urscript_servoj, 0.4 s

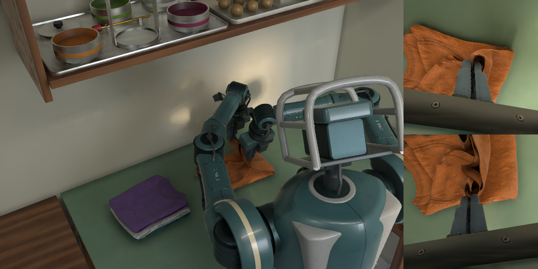R joints 98 25 -96 101 -101 80 -110, 496 -44 115, 32 5 -94, 14 -99 0, 3. L joints 94 -9 -91 36 -95 86 53, 616 -30 114, 18 3 -98, 14 -99 0, 3. Torso joints 312. Base. Camera -548 514 1075, 75 -28 -59, -38 -93 -4
servoj([1.7170, 0.4284, -1.6689, 1.7683, -1.7617, 1.3884, -1.9182]) # right
rq_move(249) # right
servoj([1.6367, -0.1572, -1.5883, 0.6236, -1.6567, 1.5004, 0.9290]) # left
rq_move(247) # left
set_torso([0.312])
set_base([0.000, 0.000, 0.0000])

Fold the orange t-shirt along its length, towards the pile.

servoj([1.7188, 0.4083, -1.6740, 1.7598, -1.7660, 1.3978, -1.9095]) # right
rq_move(255) # right
servoj([1.6345, -0.1276, -1.5832, 0.6638, -1.6533, 1.4947, 0.9407]) # left
rq_move(241) # left
